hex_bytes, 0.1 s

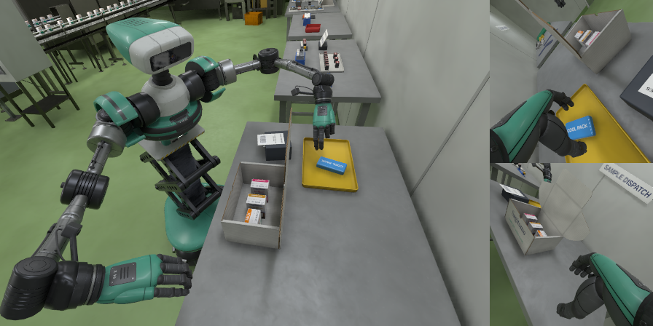R -205 495 180, 19 98 8, 93 -21 31, 68, tips 15 5 125, 21 88 125, 4 88 125, -12 89 122, -27 89 109. L 247 564 715, 16 99 -4, 26 0 97, 74, tips 15 -3 125, 24 -91 126, 6 -91 125, -10 -41 66, -21 -39 59. Base. Camera 684, -5 68 73, 100 8 0

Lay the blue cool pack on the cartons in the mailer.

8008008008008008004BC80080080080080080080080080080080080080080080074C7C68978278008CF3CA800800800800800800800800800800800800800800800800800800
